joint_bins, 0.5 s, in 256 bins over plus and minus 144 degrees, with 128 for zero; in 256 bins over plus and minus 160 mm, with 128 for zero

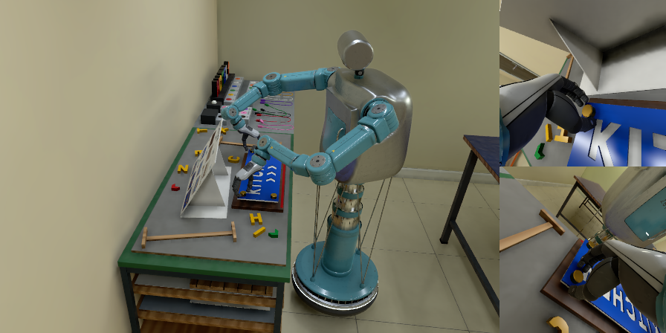R joints 82 35 -99 65 116 -97 -134, 436 -260 898, -4 1 -100, -95 31 4, 41, tips 15 19 124, 24 75 125, 7 74 125. L joints 65 21 -79 90 23 -91 94, 550 114 898, 3 1 -100, -89 -46 -3, 36, tips 15 -21 124, 24 -72 125, 7 -72 125. Torso joints 350. Base. Camera 811 1461 1820, -18 -85 -50, -98 19 2

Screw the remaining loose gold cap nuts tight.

128 128 128 128 128 128 128 108 128 128 128 128 128 128 128 128 128 128 116 133 111 128 114 146 95 128 128 128 128 128 128 128 128 128 129 128 128 128
